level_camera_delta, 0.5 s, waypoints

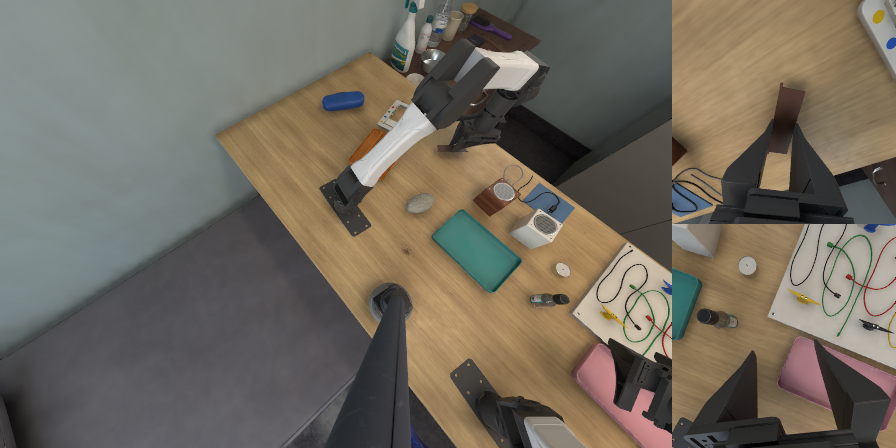R 599 506 -64, 21 89 40, 95 -8 -32, 75. L 389 589 521, -1 100 -2, 2 2 100, 27. Camera 620, 0 92 38, 100 0 0

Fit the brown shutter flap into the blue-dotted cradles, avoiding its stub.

L392482595496554499497
